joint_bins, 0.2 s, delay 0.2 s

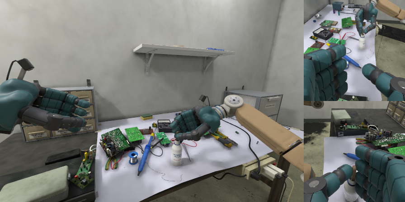R joints 45 74 81 131 -87 26, 608 -331 148, 18 88 -43, 98 -18 5, 3, tips 0 -17 181, 43 12 184, 14 12 184, -14 12 184, -43 12 184. L joints 75 40 97 98 -91 71, 613 45 269, 12 -89 -44, -99 -14 1, 30, tips 0 30 180, 43 -26 183, 14 -26 183, -14 -26 183, -43 -26 183. Torso joints 162. Head -22 13. Camera 201 -37 406, 90 -36 -23, -37 -93 0

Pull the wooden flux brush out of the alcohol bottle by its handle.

130 128 127 128 127 129 0 128 128 128 128 128 128 128 128 128 128 128 128 128 128 128 128 128 128 128 128 128 49 128 128 128 128 128 128 128 128 128 128 128 128 128 128 128 128 128 128
